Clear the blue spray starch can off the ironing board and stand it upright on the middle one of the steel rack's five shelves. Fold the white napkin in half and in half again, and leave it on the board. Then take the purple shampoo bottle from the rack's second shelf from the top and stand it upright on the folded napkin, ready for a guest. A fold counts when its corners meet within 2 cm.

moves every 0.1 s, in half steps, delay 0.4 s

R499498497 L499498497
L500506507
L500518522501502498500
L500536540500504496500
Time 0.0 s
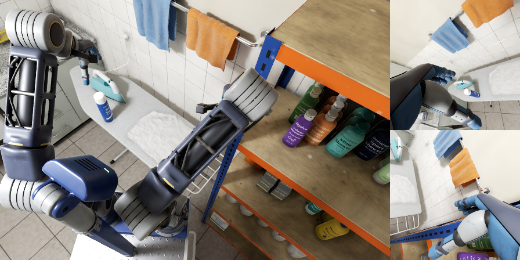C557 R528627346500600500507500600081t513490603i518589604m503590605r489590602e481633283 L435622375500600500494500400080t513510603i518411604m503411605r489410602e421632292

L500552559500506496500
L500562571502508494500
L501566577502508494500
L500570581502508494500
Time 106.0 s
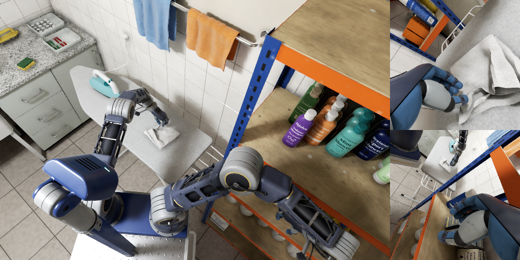C557 R590716294500600500455500589037t512514605i518564605m503565605r489564602e539646312 L465797450507600497408508538013t513473604i517447606m503448605r489447602e432702401

L498528499500498500500
L498524499t500502500i500499499m500498500r500498500
L497514498
L496504500t500503501i500497500m500496501r500497500
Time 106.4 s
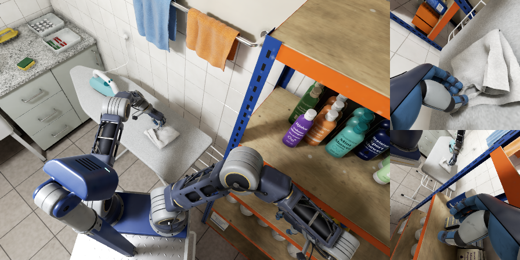C557 R590716294500600500455500589037t512514605i518564605m503565605r489564602e539646312 L462801450510599498404510526013t513473604i517447606m503448605r489447602e429703401

L494502498t500504501
Lt500507501i500496500m500496500r500497500
L494502498t500509501
L492502497t500512501i500496500m500497500r500496500
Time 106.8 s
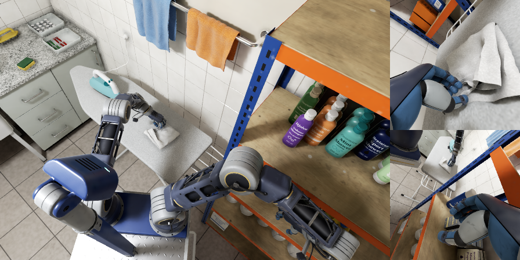C557 R590716294500600500455500589037t512514605i518564605m503565605r489564602e539646312 L462804450510599497404510526014t513473604i517446605m503446605r489445602e429706402

L491502499t500512500
Lt500511500
L495502497t500509501
Lt499508501
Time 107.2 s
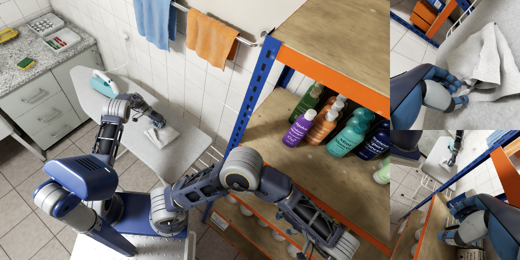C557 R590716294500600500455500589037t512514605i518564605m503565605r489564602e539646312 L461804451510599498404510526021t513476604i517442605m503442605r489442602e428706402

Lt500500501i500502500m500501500r500506500
L497502498t501492499i500505499m500503499
L497500498t501486497i500508498m500504498r500505500
L499488497t501489498m500504499r500503500
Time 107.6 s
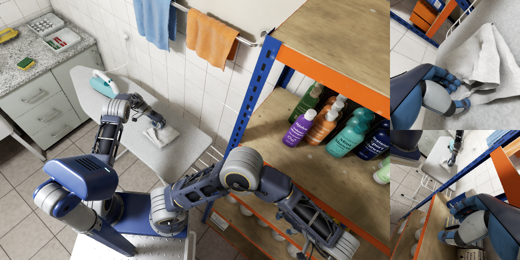C557 R590716294500600500455500589037t512514605i518564605m503565605r489564602e539646312 L461804451510599498404510526028t513482604i517441605m503441605r489440602e428706402

L501474498t500495499i500503500r500503500
L504470498502510501500t500501501i500500501r500503500
L509474497501520503500t499508502i500495501m500498501r500496500
L514480500502528504500t499507502i500496501
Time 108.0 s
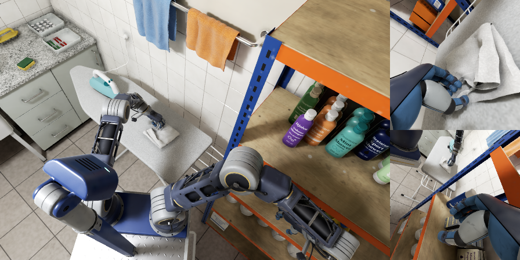C557 R590716294500600500455500589037t512514605i518564605m503565605r489564602e539646312 L460804451510599497404510526012t514471602i517448604m503445604r489446602e428706402

L519486500504534505500t499504502i500498501r500499500
L522488500504536505500t500496500i500503500m500501500r500501500
L520488499503538507500t500497500i500503500m500503500r500502500
L520486499505536508500t501491498i500504499
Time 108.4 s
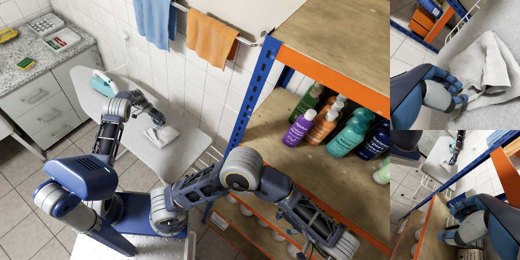C557 R590716294500600500455500589037t512514605i518564605m503565605r489564602e539646312 L462799451508600497408508538018t513476604i517445605m503445605r489445602e431704401

L518488497504534505500t500499500i500501500m500502500r500502500
L514490497502526504500t500496499i500502500r500501500
L508494498502518504500t499503501i500500501
L504494498502510501500
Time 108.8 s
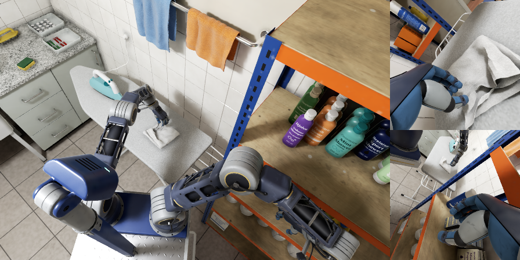C557 R590716294500600500455500589037t512514605i518564605m503565605r489564602e539646312 L467796451502600499422502562013t513472604i517448605m503446605r489446602e437710401

L501496498
hold
hold
L494500501498494499500
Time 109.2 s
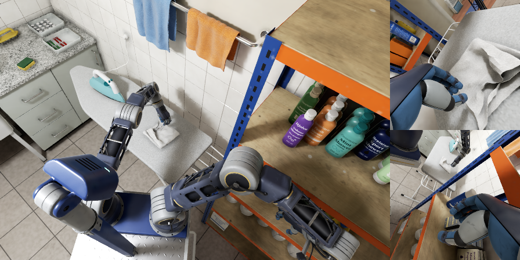C557 R590716294500600500455500589037t512514605i518564605m503565605r489564602e539646312 L469795451500600500432500573012t513472604i517448606m503447605r489447602e440713401

L490504505496488495500
L486506507494480491500
L484510511492474490500
L482510513492474490500
L485512509494478491500
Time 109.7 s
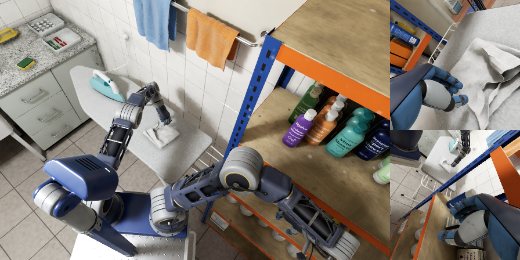C557 R590716294500600500455500589037t512514605i518564605m503565605r489564602e539646312 L469795451501600499430501571013t512473604i517448606m503447605r489447602e438714401

L490520505496484495500
L494526501
L498526499
L499522497
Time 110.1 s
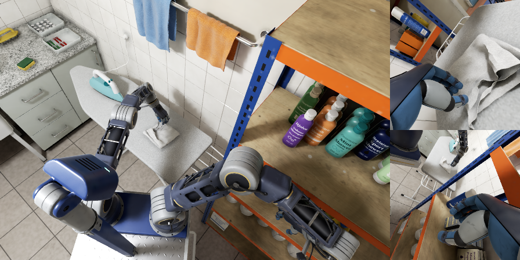C557 R590716294500600500455500589037t512514605i518564605m503565605r489564602e539646312 L466798454508599494419510557013t512473604i517448606m503447605r489447602e432718403

L504514493
L508502491
L511502486
L511502486e514486497
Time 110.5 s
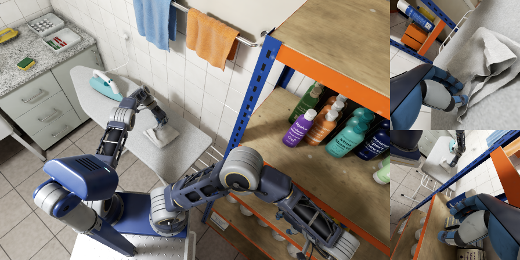C557 R590716294500600500455500589037t512514605i518564605m503565605r489564602e539646312 L465803455510599493416512553013t512473604i517448606m503447605r489447602e431724403

L511500486
L509500487t501500500
Lt501500500
L502502494
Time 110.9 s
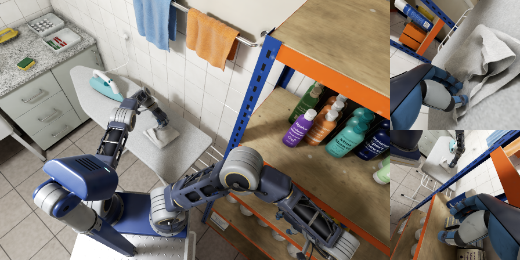C557 R590716294500600500455500589037t512514605i518564605m503565605r489564602e539646312 L466804453510599494416512553013t512473604i517448606m503447605r489447602e433721402

hold
Lt502500500
L499500497
L499492497
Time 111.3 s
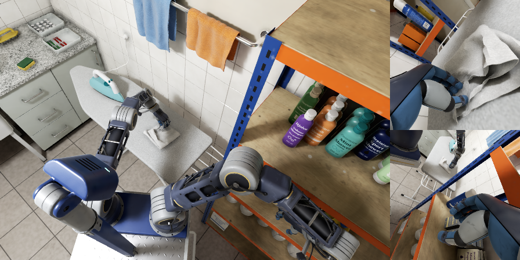C557 R590716294500600500455500589037t512514605i518564605m503565605r489564602e539646312 L468804452510599494416512553013t512474604i517448606m503447605r489447602e434719402

L499482497
L502476497502504501500t500499500
L507474497503508502500
L510476495506516506500t499500500
L513478494506522509500t499500500
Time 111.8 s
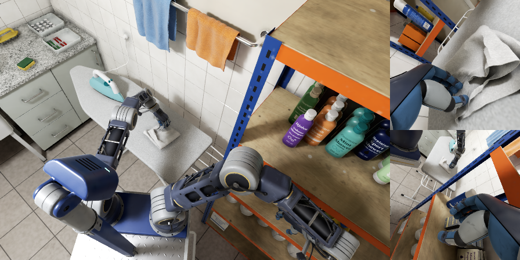C557 R590716294500600500455500589037t512514605i518564605m503565605r489564602e539646312 L468803451510599494416512553014t514474604i517448606m503447605r489447602e434718402

L516478494506524509500
L515482495507522507500
L512486496506518506500
L506490494504512505500
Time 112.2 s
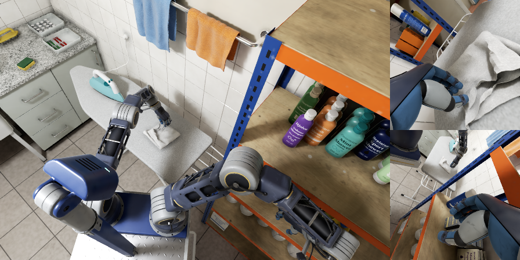C557 R590716294500600500455500589037t512514605i518564605m503565605r489564602e539646312 L470798451505600496422506562013t513473604i517448606m503447605r489447602e438714401

hold
L501496498
hold
hold
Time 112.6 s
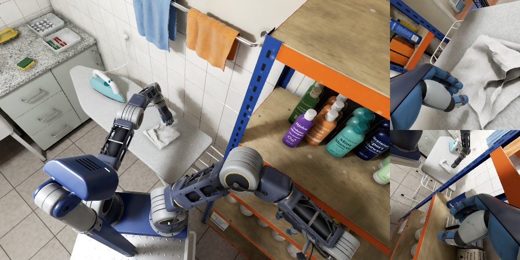C557 R590716294500600500455500589037t512514605i518564605m503565605r489564602e539646312 L473795450500600500431500572013t513473604i517448606m503447605r489447602e442713400

L498498496504500505500
L496500495508500510500
L493502493514500516500
L488506492519500522500
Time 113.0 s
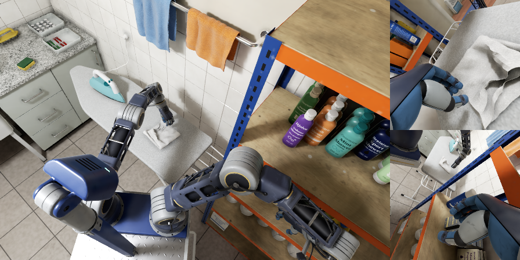C557 R590716294500600500455500589037t512514605i518564605m503565605r489564602e539646312 L473795450500600500431500573013t513473604i517448606m503447605r489447602e442713400

L491506492520500525500
L491508492519500522500
L492514495514502516500
L491522499506500509500
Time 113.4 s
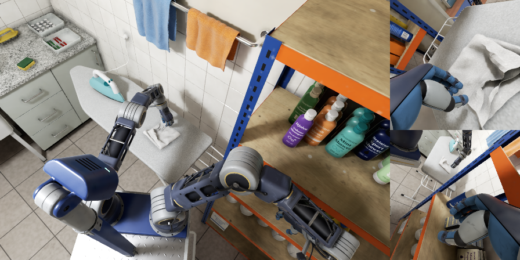C557 R590716294500600500455500589037t512514605i518564605m503565605r489564602e539646312 L471796450489599510432485572013t513473604i517448606m503447605r489447602e447705398

L494526501502500504500e509522501
L492522505e505524503
L493512507
L490504512
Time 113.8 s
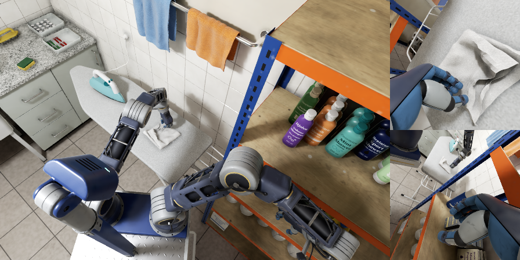C557 R590716294500600500455500589037t512514605i518564605m503565605r489564602e539646312 L469800449477595519435470570013t513473604i517448606m503447605r489447602e452702396

L489498514
L488496511
L493484507
L499472502498500496500
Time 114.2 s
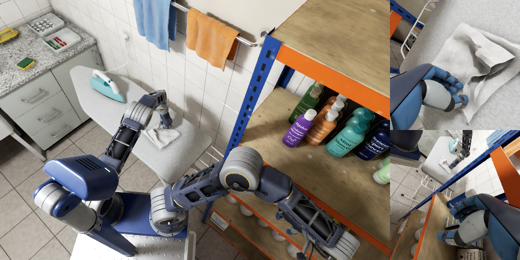C557 R590716294500600500455500589037t512514605i518564605m503565605r489564602e539646312 L468803452476595520435469570013t513473604i517448606m503447605r489447602e452706396

L508464495492500490500
L513466491488500485500
L511474490488500485500
L507482493490500486500
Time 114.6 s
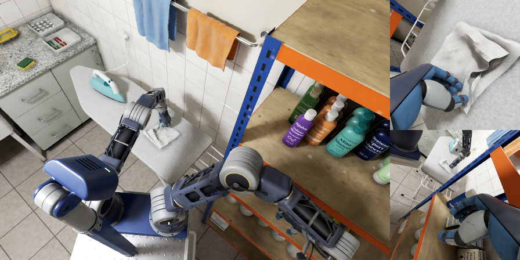C557 R590716294500600500455500589037t512514605i518564605m503565605r489564602e539646312 L467800453477595519435470570013t513473604i517448606m503447605r489447602e450706397

L503490495
L499496497
hold
hold
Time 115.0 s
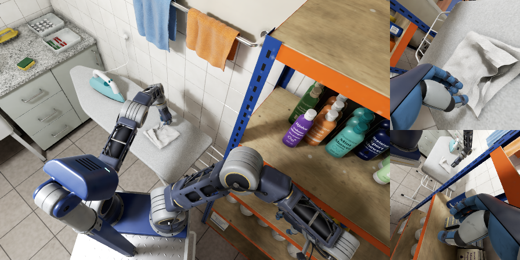C557 R590716294500600500455500589037t512514605i518564605m503565605r489564602e539646312 L470795452487599511433483572013t513473604i517448606m503447605r489447602e446705398

L485496486
L471494474
L456488462
L447488454
L445496453
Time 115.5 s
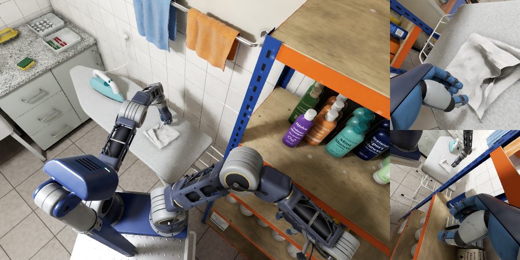C557 R590716294500600500455500589037t512514605i518564605m503565605r489564602e539646312 L469794452488599510433484572013t513473604i517448606m503447605r489447602e446704398

L450506459e487470494
L465518470
L479528482
L487534491
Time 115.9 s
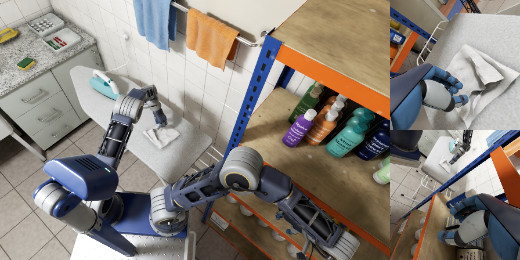C557 R590716294500600500455500589037t512514605i518564605m503565605r489564602e539646312 L460793443488599511432484572013t513473604i517448606m503447605r489447602e442692396

L492532495
L489522495
L484510495
L480502494
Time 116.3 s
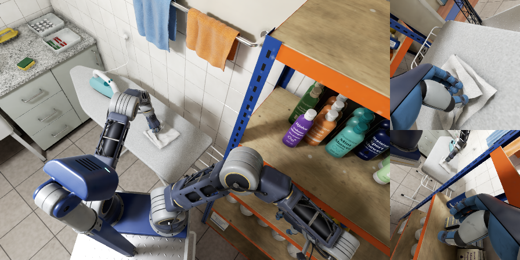C557 R590716294500600500455500589037t512514605i518564605m503565605r489564602e539646312 L453798438488599511433484572013t513473604i517448606m503447605r489447602e440692396

L480496494
L486484496
L497470498
L508460503
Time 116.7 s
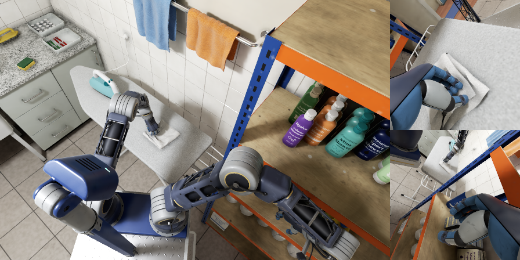C557 R590716294500600500455500589037t512514605i518564605m503565605r489564602e539646312 L450802437488599510433484572013t513473604i517448606m503447605r489447602e438694397

L520460510
L538472522
L555488533
L562496537
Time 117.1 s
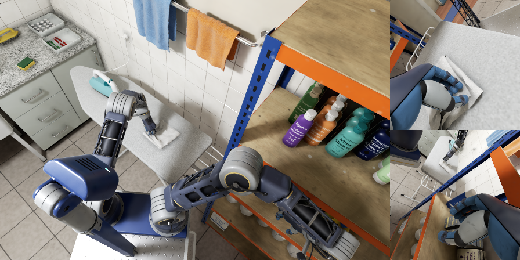C557 R590716294500600500455500589037t512514605i518564605m503565605r489564602e539646312 L448798437488599511433484572013t513473604i517448606m503447605r489447602e438690396

L558498535
L543498525e526538505
L530498517500500500500
L515498507
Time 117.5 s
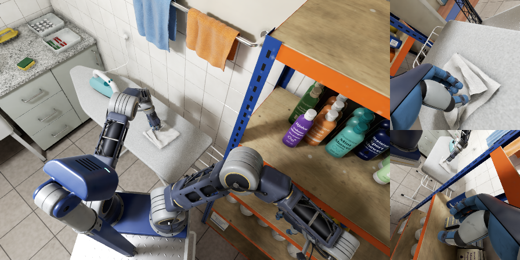C557 R590716294500600500455500589037t512514605i518564605m503565605r489564602e539646312 L458794443488599510433484572013t513473604i517448606m503447605r489447602e442694397

hold
hold
L500502500505500503500
L503508502507500507500
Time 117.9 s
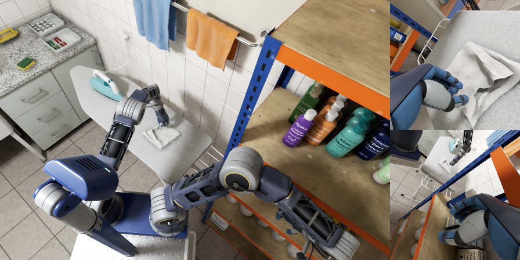C557 R590716294500600500455500589037t512514605i518564605m503565605r489564602e539646312 L467793448488599510433484572013t513473604i517448606m503447605r489447602e446700397

L507514504510500514500
L508520505514500516500
L507524504511500512500
L502526504506500506500
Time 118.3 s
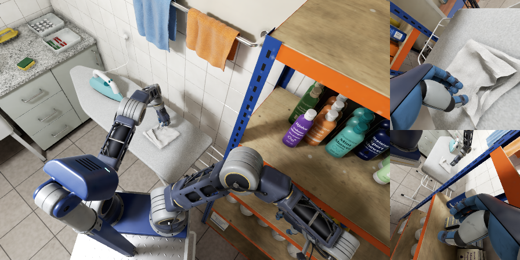C557 R590716294500600500455500589037t512514605i518564605m503565605r489564602e539646312 L467794449486598512433482572013t513473604i517448606m503447605r489447602e447700397

L498524506
L494522506502500501500
L490512508
L489502510
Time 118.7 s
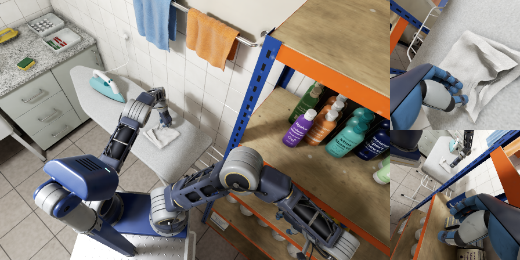C557 R590716294500600500455500589037t512514605i518564605m503565605r489564602e539646312 L468799450477595519435470570013t513473604i517448606m503447605r489447602e452703396

L488498511
L489496510
L494484506498500499500
L500470500498500496500
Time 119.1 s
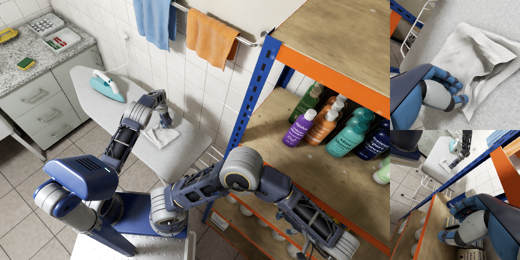C557 R590716294500600500455500589037t512514605i518564605m503565605r489564602e539646312 L467803452476595520435469570013t513473604i517448606m503447605r489447602e451707397

L511462498494500491500
L520462494488500485500
L519470493486500484500
L516478494489500488500
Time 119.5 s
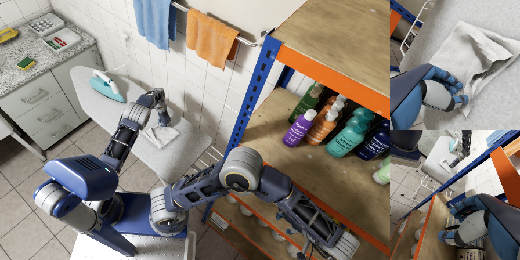C557 R590716294500600500455500589037t512514605i518564605m503565605r489564602e539646312 L466802454477595520435470570013t513473604i517448606m503447605r489447602e450708397

L508488495494500494500
hold
hold
hold
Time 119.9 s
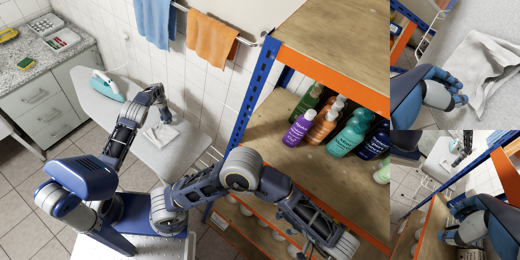C557 R590716294500600500455500589037t512514605i518564605m503565605r489564602e539646312 L469795453485598513433481572013t513473604i517448606m503447605r489447602e447706398

L493500496498496496500t500501500i500499499
L487502494495492492500t500503500i500497499m500498500r500498500
L479504491491486487500i500497500
L472506489489480484500t500504500i500496500m500496500r500496500
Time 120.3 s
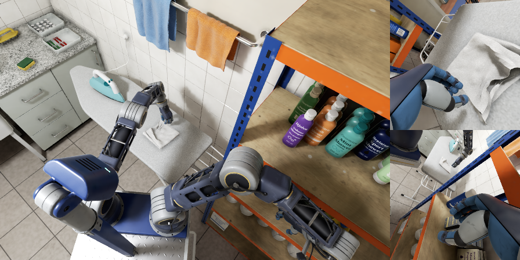C557 R590716294500600500455500589037t512514605i518564605m503565605r489564602e539646312 L471794453488599510433484572013t513473604i517448606m503447605r489447602e446707398

L465510487487478480500
L465510487487478480500t500503500i500497500m500497500r500497500
L470512488487482482500
L476516489490486486500
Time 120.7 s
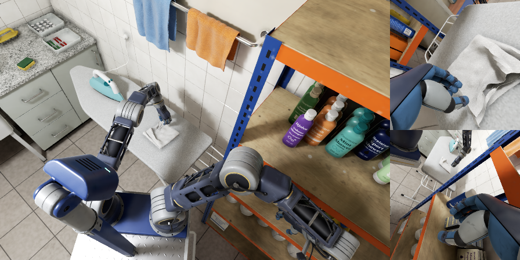C557 R590716294500600500455500589037t512514605i518564605m503565605r489564602e539646312 L467795451496600503425495566019t512477604i517445605m503445605r489445602e440707400

L485522493494490491500e488522504
L493526496e501524503
L499526497
L499522497
